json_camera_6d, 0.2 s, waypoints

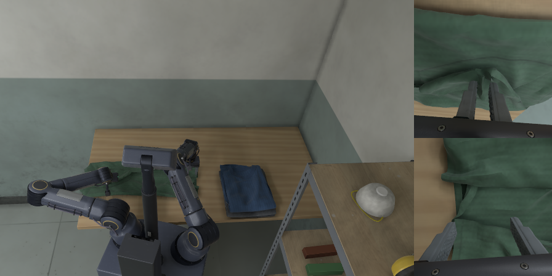R -106 203 1993, -8 71 70, -99 4 -14, 75. L -546 233 1927, -14 21 97, -99 3 -15, 16. Base. Camera 1603, 8 -71 -70
{"right": {"position": [-0.106, 0.203, 1.993], "rotation": [0.127, 0.701, -0.702, -0.989, 0.035, -0.144], "gripper": 0.075}, "left": {"position": [-0.546, 0.233, 1.927], "rotation": [0.064, 0.977, -0.205, -0.988, 0.034, -0.148], "gripper": 0.016}, "base": [0.000, 0.000, 0.000]}

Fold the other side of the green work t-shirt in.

{"right": {"position": [-0.106, 0.203, 1.993], "rotation": [0.127, 0.700, -0.703, -0.989, 0.035, -0.144], "gripper": 0.075}, "left": {"position": [-0.544, 0.212, 1.916], "rotation": [0.098, 0.898, -0.430, -0.989, 0.039, -0.144], "gripper": 0.016}, "base": [0.000, -0.001, 0.000]}
